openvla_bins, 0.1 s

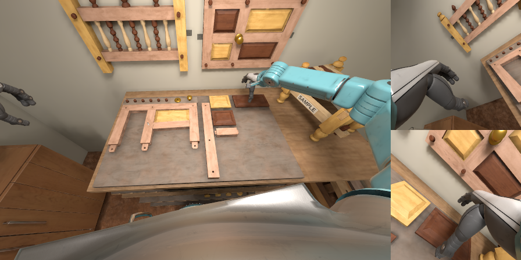R 276 -211 703, -1 45 90, -5 -89 44, 96, tips 15 -21 118, 21 115 119, 4 116 120. L -497 -54 381, -6 40 92, 29 89 -36, 54, tips 15 -12 125, 21 -81 126, 4 -82 125. Base. Head -11 55. Camera 568, 0 -57 -82

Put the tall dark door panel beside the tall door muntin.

139 130 139 126 128 128 255 128 128 128 128 128 128 128 128 128 128 128 128 128 128 128 144 128 128 128 128 128 128 128 128 128 128 128 128 128 128
